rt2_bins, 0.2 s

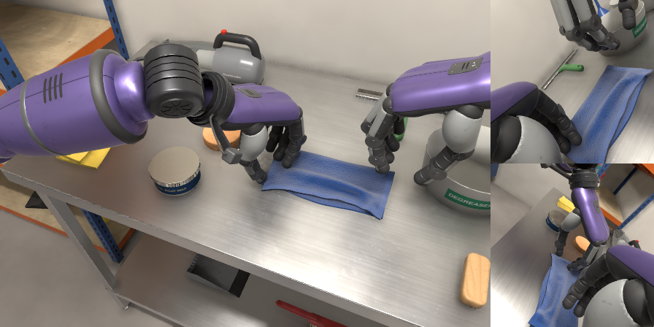R 871 -184 120, 1 1 -100, 16 99 2, 41, tips 26 48 217, 37 115 219, 7 116 219, -22 116 213, -48 120 191. L 868 67 30, 8 -4 -100, -88 47 -9, 41, tips 27 -48 217, 36 -116 219, 7 -116 219, -22 -117 213, -48 -120 191. Camera 350 -120 620, 62 30 -73, 40 -92 -4

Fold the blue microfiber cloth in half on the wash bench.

0 128 128 128 128 128 128 192 128 128 128 128 128 128 128 128 128 128 128 128 128 128 128 128 128 125 128 128 128 192 128 128 128 128 128 128 128 128 128 128 128 128 128 128 128
